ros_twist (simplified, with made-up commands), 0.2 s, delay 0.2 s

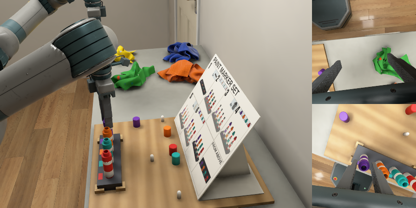R 463 19 118, 0 0 -100, 21 -98 0, 39. L 456 397 243, 0 0 -100, 0 100 0, 128. Camera 496 -974 746, 12 86 -50, 99 -16 -4

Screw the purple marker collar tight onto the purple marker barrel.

right_twist: {linear: {x: 0.001, y: 0.004, z: 0.002}, angular: {x: -0.01, y: 0.00, z: 2.05}}
right_gripper: {position: 0.039}
left_twist: {linear: {x: 0.000, y: 0.000, z: 0.000}, angular: {x: 0.00, y: 0.00, z: 0.00}}
left_gripper: {position: 0.128}
